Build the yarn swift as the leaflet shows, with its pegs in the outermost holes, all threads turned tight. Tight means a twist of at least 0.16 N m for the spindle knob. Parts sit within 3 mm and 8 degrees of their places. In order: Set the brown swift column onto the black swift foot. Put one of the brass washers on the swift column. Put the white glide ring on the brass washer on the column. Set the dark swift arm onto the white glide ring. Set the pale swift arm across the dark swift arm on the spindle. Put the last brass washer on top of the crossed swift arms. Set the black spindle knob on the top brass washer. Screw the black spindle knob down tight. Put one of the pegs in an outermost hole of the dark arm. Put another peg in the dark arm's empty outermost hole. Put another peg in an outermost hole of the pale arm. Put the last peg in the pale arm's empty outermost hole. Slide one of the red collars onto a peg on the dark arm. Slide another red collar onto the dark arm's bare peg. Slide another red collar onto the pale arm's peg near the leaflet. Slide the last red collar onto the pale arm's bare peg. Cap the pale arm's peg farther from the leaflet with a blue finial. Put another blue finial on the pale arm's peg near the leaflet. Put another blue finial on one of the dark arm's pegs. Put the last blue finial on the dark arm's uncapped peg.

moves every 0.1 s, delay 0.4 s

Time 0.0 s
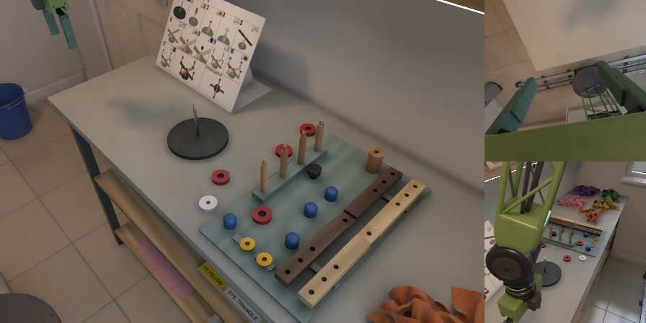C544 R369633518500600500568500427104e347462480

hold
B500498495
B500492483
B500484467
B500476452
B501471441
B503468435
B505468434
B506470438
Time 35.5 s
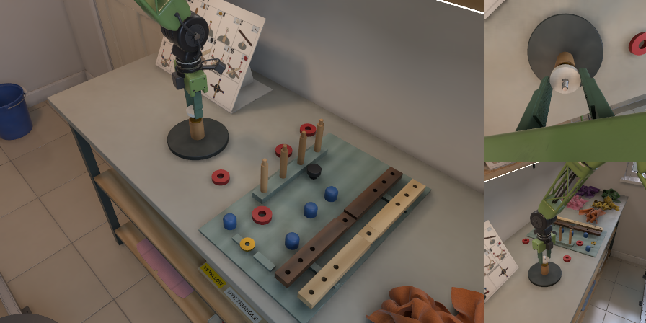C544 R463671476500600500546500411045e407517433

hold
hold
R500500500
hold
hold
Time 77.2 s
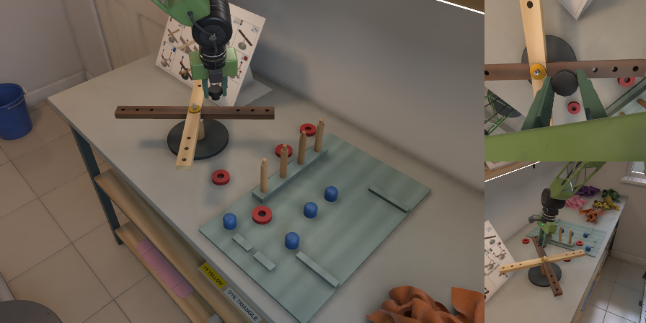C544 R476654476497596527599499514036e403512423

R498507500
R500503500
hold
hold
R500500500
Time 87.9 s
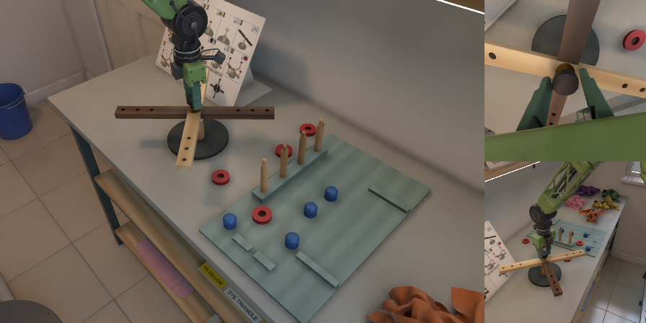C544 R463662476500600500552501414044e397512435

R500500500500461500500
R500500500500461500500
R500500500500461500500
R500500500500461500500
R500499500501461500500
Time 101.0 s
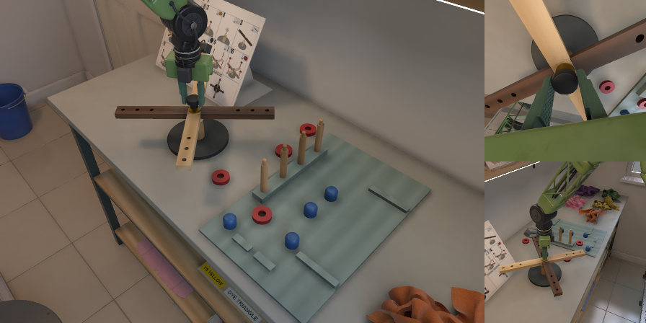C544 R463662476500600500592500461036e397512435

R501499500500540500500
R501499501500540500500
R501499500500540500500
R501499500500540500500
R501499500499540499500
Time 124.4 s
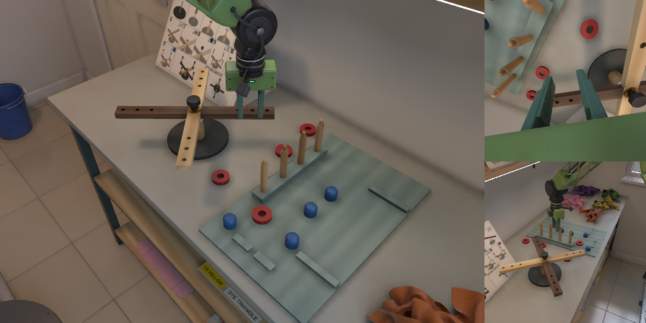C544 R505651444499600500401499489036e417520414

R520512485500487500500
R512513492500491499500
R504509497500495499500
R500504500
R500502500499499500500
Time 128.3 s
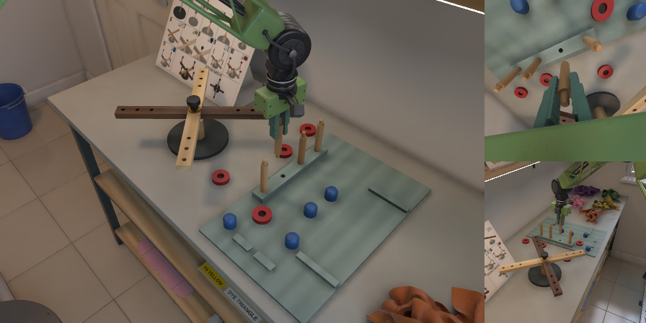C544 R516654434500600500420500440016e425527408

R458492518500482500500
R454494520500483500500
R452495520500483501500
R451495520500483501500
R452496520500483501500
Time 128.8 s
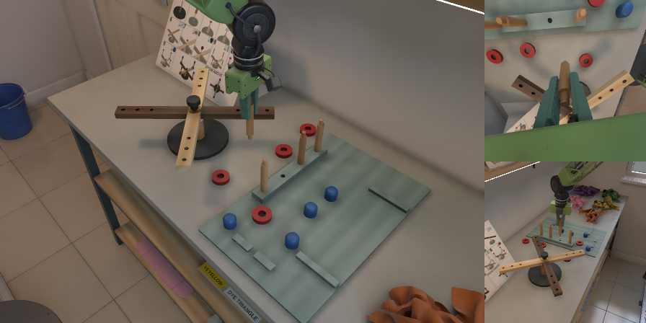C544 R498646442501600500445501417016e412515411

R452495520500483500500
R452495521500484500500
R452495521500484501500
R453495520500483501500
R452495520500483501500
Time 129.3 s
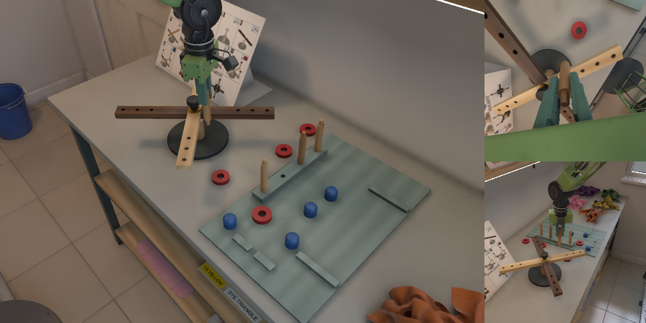C544 R471644453500600500475500403016e395504417

R452495520500483500500
R452495520500483500500
R453495520500483501500
R455496519501483501500
R462499516501484501500
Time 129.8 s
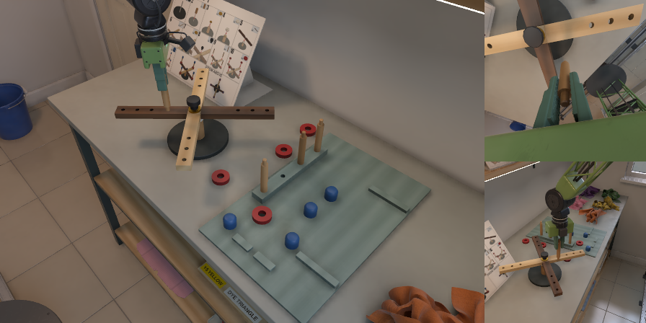C544 R444641465500600500507500400016e378495421

R470502512500486501500
R481507509500490500500
R488510505500494500500
R495508502
R499505501500499500500
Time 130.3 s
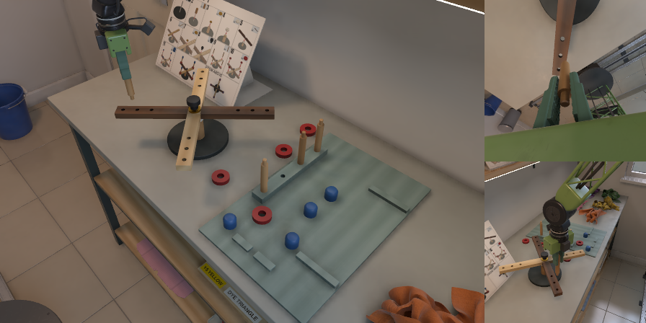C544 R421640475500600501539500408016e363490425

hold
hold
hold
R493505502
R488510503
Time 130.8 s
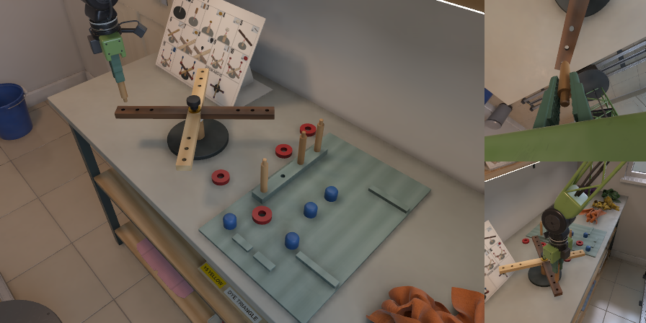C544 R416643477500600500546500411016e362490428

R491513502
R497514501
R499514500
R500512500
R500508500
R500505500
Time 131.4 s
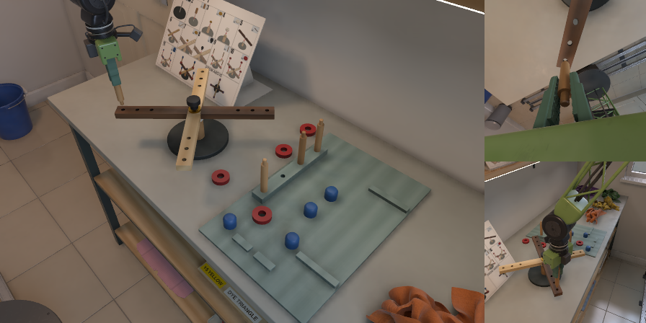C544 R413647478501600500546500411016e362491431

R500502500
hold
hold
hold
R500502500
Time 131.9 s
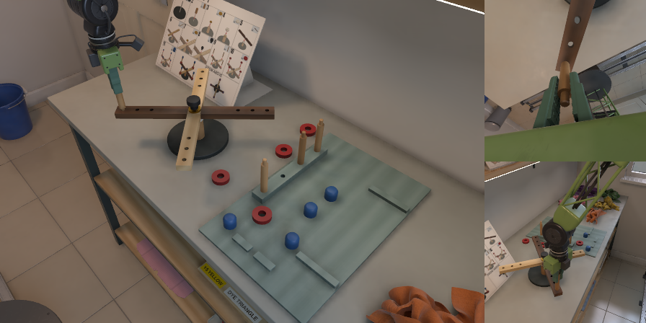C544 R412653478500600500546500411016e365493434

R500504500
R500504500
R500502500500500500519
hold
hold
hold
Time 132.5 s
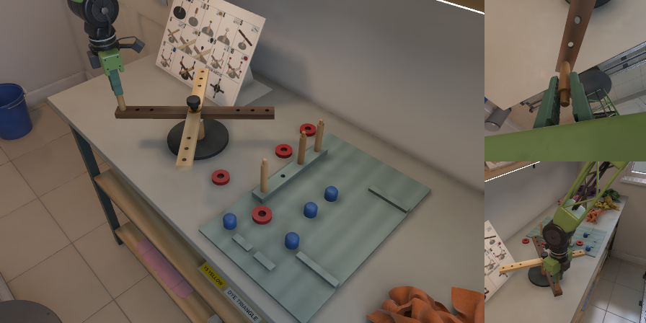C544 R413654478500600500546500411016e366494434

hold
hold
R500488500
R500475500
R500466499
R504464499
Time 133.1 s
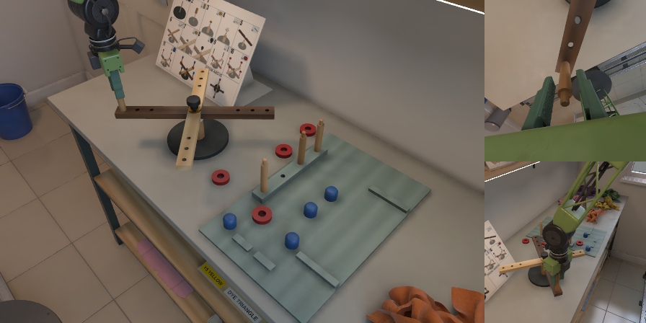C544 R413654478500600500546500411035e366494435

R516467496501500499500
R530475492501500498500
R543489489501500497500
R550500488502500497500
R553506486502500497500
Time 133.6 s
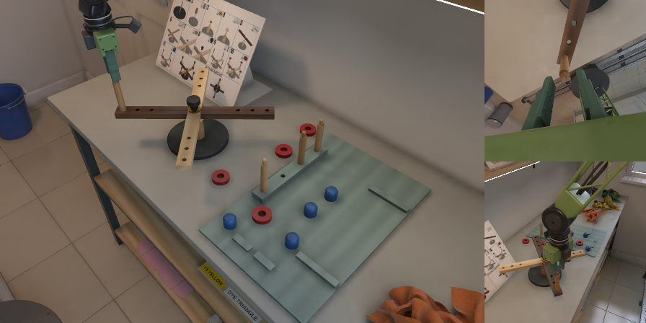C544 R414639477501600501546500411035e359489427

R554509486501500497500
R552509486501500496500
R553510486501500496500
R553509486501500497500
R553510487502500497500
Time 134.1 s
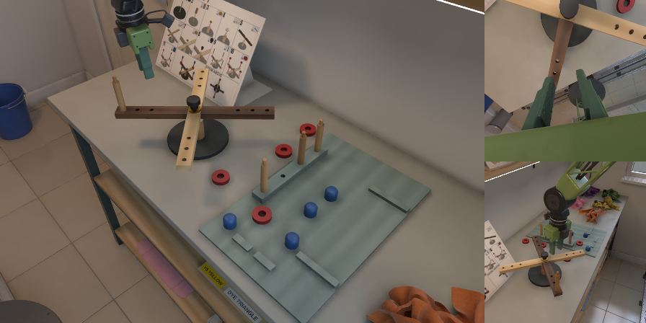C544 R440636470505600504546501411035e367490422

R552510486502500497500
R552509486501500497500
R553509487501500497500
R553509486501500496500
R552509486501500496500
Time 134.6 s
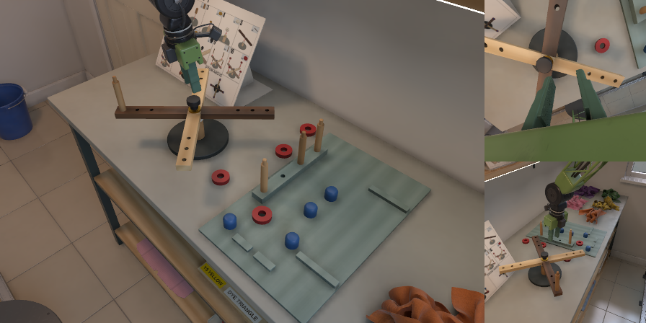C544 R472641462511599507546501411035e389501419

R552509487502500497500
R553510487502500497500
R553510486501500497500
R552509486501500497500
R551510487501500497500
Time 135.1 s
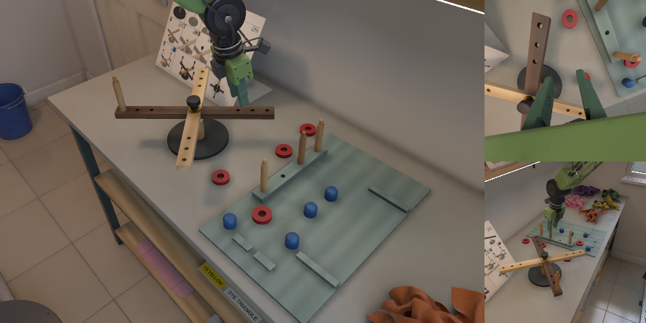C544 R498646454516598509546500411035e403510416

R546514488501500497500
R538517491501500497500
R523515494501500497500
R508510498
R500505500
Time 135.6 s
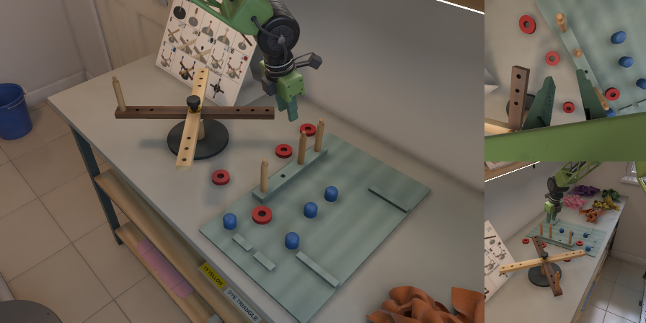C544 R527651447520597511547500411035e421524412

R500502501
hold
hold
R500510500
R500521500
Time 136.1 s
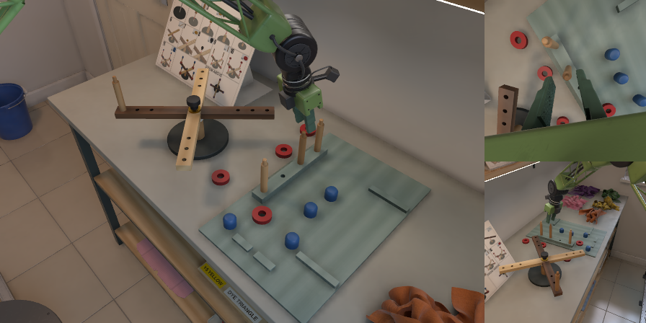C544 R536657444523597512547500412035e429532411

R500529500
R500529500
R500527500
R500521500
R499512500
R500506500
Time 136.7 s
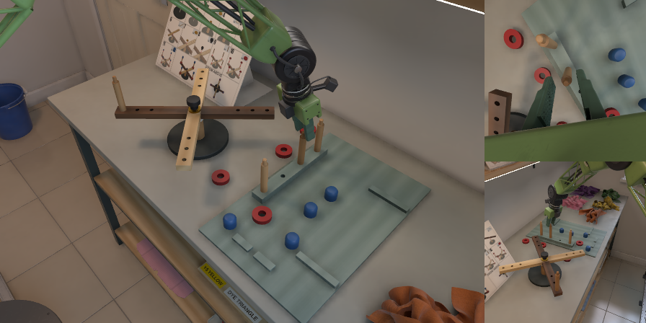C544 R535667444523597512547500412035e433537412

hold
hold
R500500500500500500477
R500500500
hold
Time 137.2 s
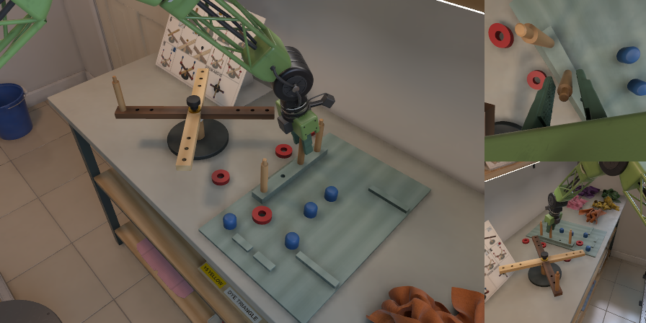C544 R536675444523597512547500412035e435541413

hold
hold
hold
R500500500500500500494
hold
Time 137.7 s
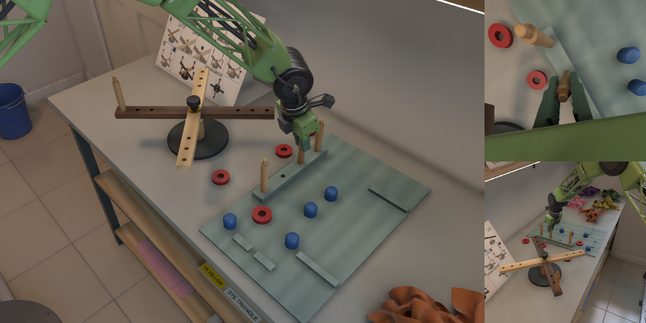C544 R536675444523597512547500412017e435541412

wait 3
R500489500
R499477501
R495466506
R492463513
R485463523
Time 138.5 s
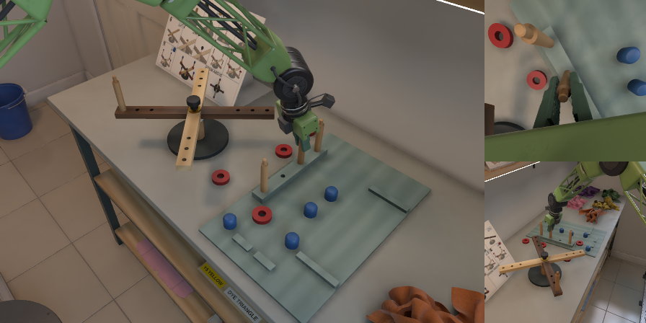C544 R536675444523597512547500412016e435541412

R479466532
R477469536
R477470536
R478473534
R480477531
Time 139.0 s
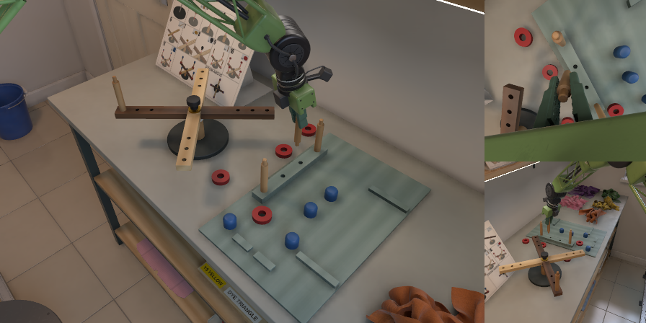C544 R531656452523597512547500411016e424528416

R486490522
R493503513
R497507505
R499503501
hold
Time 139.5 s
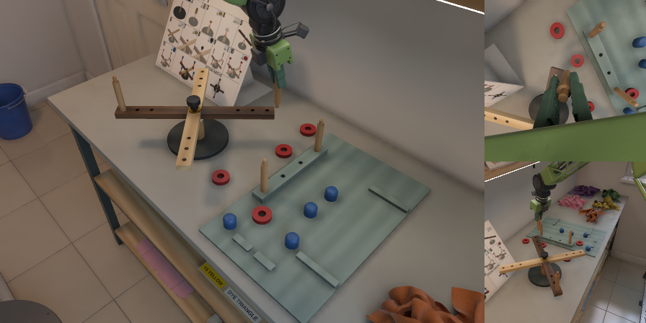C544 R519642469523597512547500412016e414521423

R501501500
hold
hold
hold
R494505504
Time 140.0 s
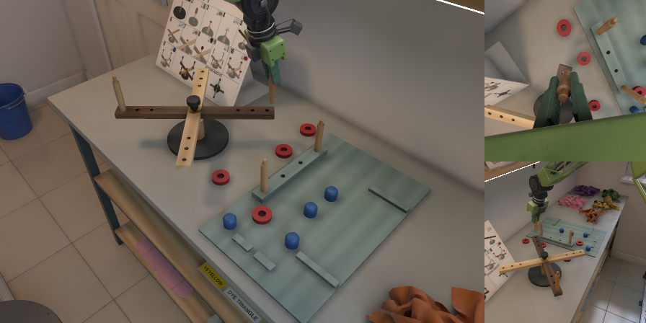C544 R517643473523597512547500412016e413521425

R490510507
R492513505
R497514502
R500514501
R500513500
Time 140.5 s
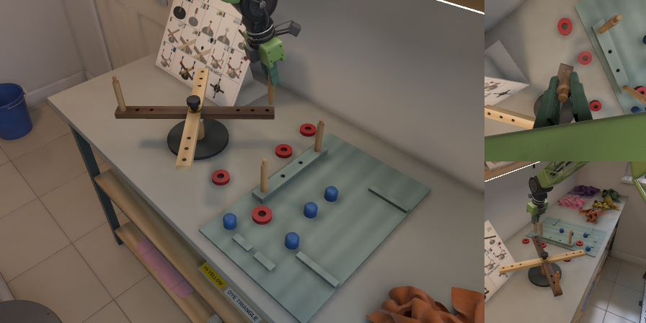C544 R515646475523597512547500412016e413522426

R500509500
R500505500
hold
hold
hold
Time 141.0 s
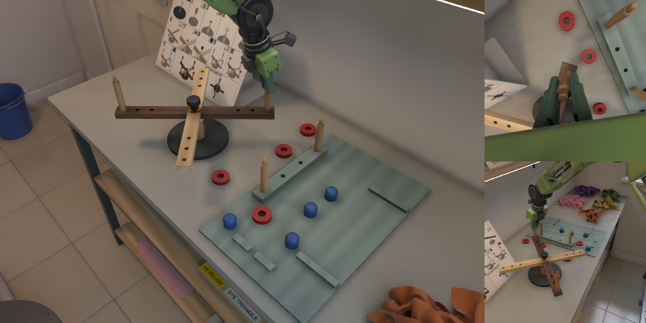C544 R515652475523597512547500412016e415524428

hold
hold
hold
R500502500
R500505500
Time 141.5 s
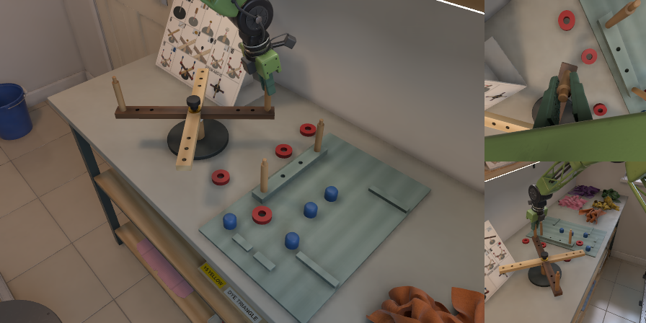C544 R515653475523597512547500412016e415524428

hold
R500502500500500500519
hold
hold
hold
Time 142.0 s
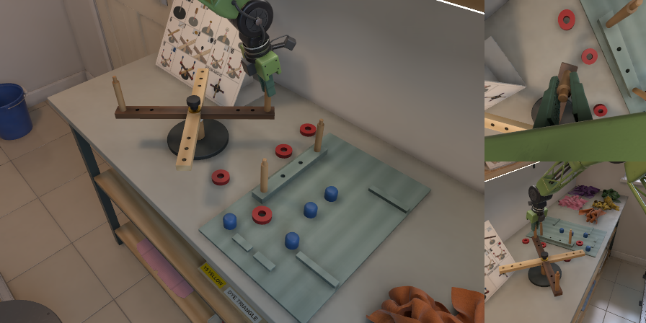C544 R515654475523597512547500412016e416525428

hold
hold
R500488500
R500476500
R499466499
R501465499
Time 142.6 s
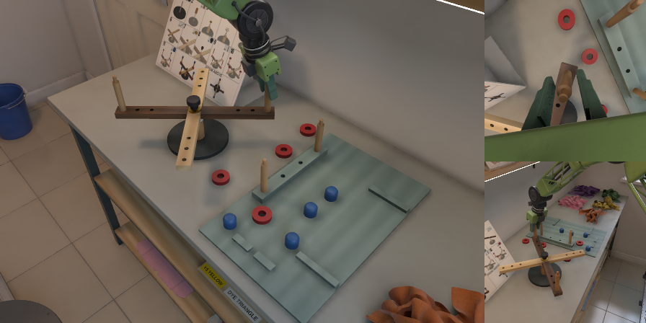C544 R515654475523597512547500412035e416525428

R504467493
R508475484
R516493473
R523510466
R530521468
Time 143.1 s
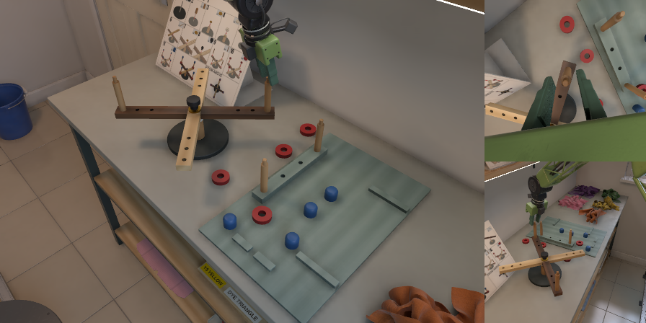C544 R515639474523597512547500412035e410518424

R536525474
R542526485
R544526493
R540527499
R533527501
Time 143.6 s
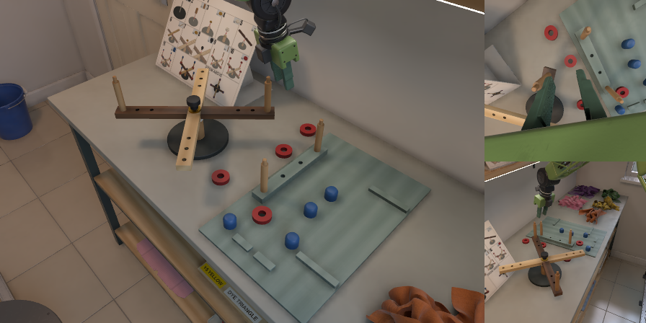C544 R525639460522597512547500412035e416521418

R519520502
R506512501
R500503500
hold
hold
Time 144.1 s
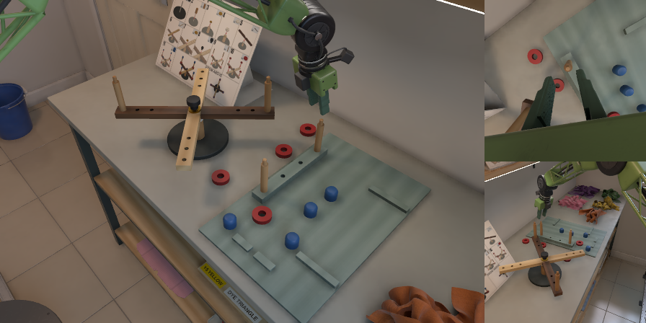C544 R546654456522597512547500412035e434541417

hold
R500510500
R500521500
R500528501
R499529500
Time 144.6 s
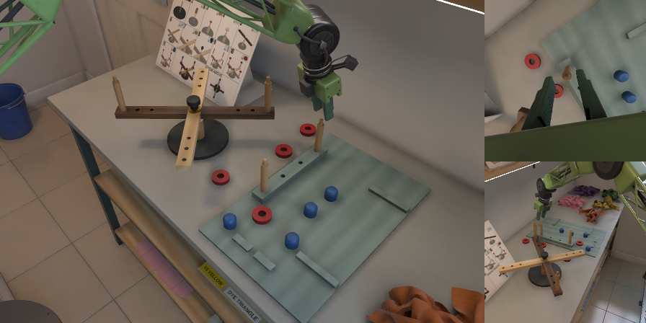C544 R548657456523597512547500412035e436543417

R500526500
R500521500
R500513500
R500505500
hold
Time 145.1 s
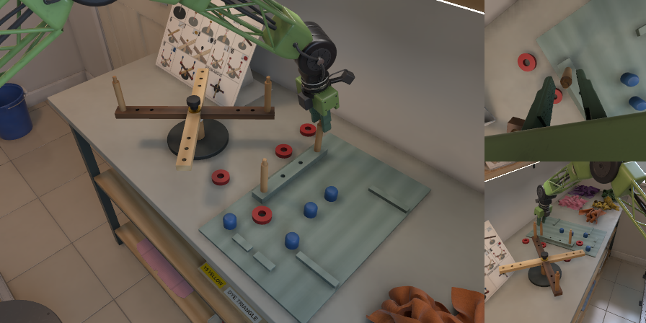C544 R548670456523597512547500412035e440550419

R500500500500500500477
hold
hold
hold
hold
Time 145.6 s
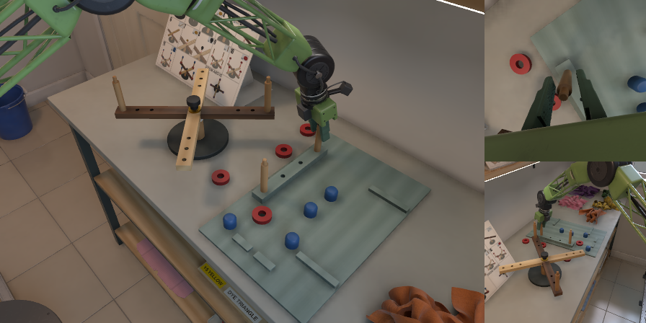C544 R548675456523597512547500412035e441551419

hold
R500500500500500500494
hold
hold
hold
hold
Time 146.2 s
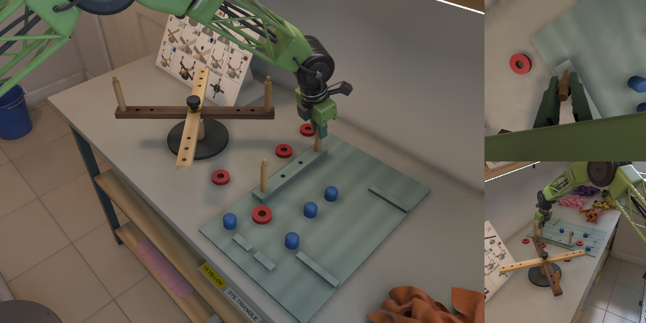C544 R548675456523597512547500412017e441551419

R500489500
R499476500
R496462500
R492456500
R479457501
R466462501
R456473501
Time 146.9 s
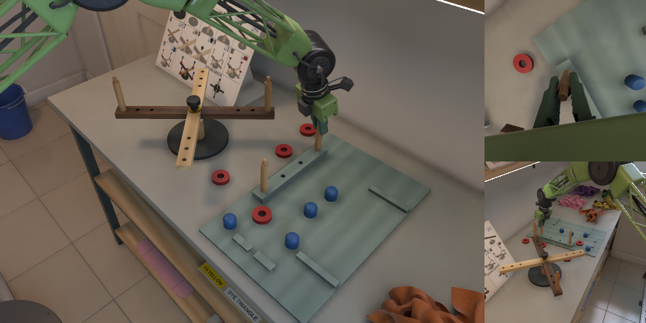C544 R548667456523597512547500412016e438546418

R451483501
R448491503
R446494506
R447495511
R449495516
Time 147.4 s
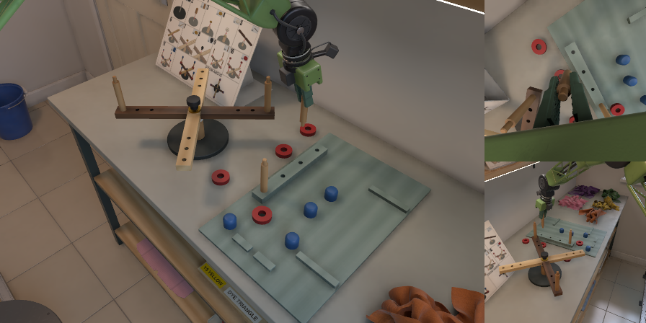C544 R534649457523597512547500412016e425529417

R452495523
R456495529
R460495535
R463495539
R468495543
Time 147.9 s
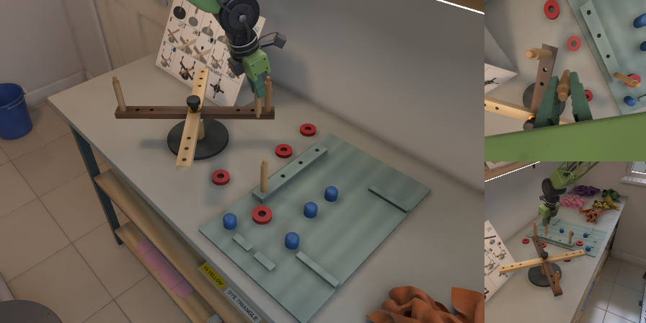C544 R505645462523597512547500411016e406513419

R472495545
R476495548
R480495550
R483496551
R486496551
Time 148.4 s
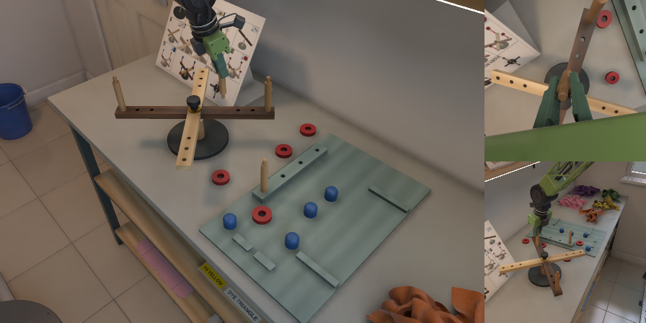C544 R481642485523597512546500411016e391506432

R488498550
R491501546
R494506532
R497511516
R500510506
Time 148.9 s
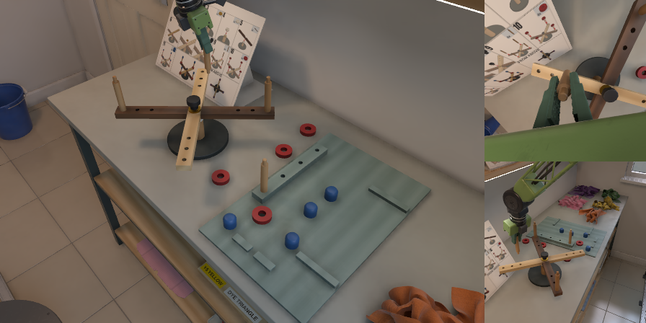C544 R472639510523597512547500411016e386509444

R500504502
R499501500
hold
hold
hold
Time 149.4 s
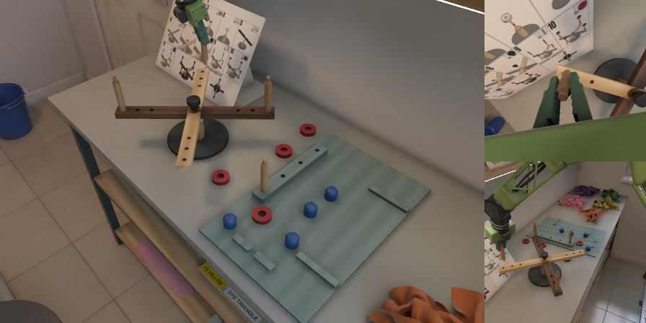C544 R470643525523597512546500411016e386515453

R496504503
R492508506
R492510506
R495511502
R499512500
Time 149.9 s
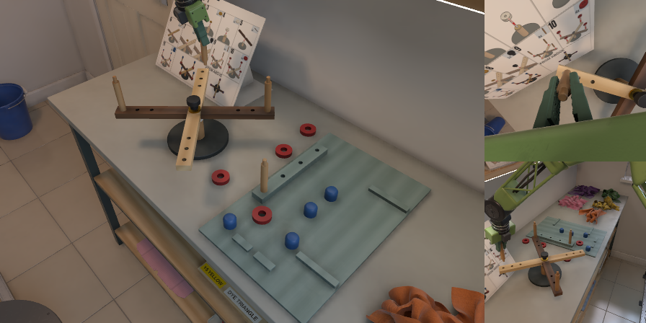C544 R469643525523597512547500411016e386515453

R500512500
R500510500
R500508500
R500506500
hold
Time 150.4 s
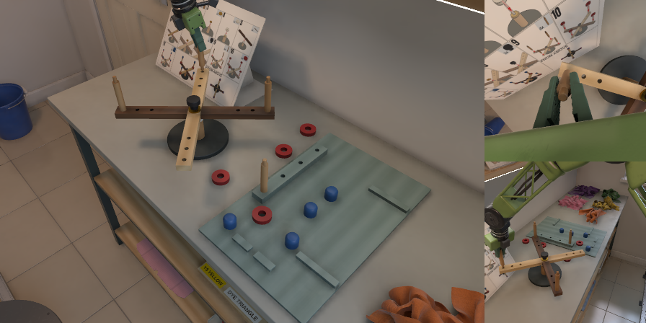C544 R466650527523597512547500412016e387517457

hold
R500500500
hold
hold
R500502500
R500505500
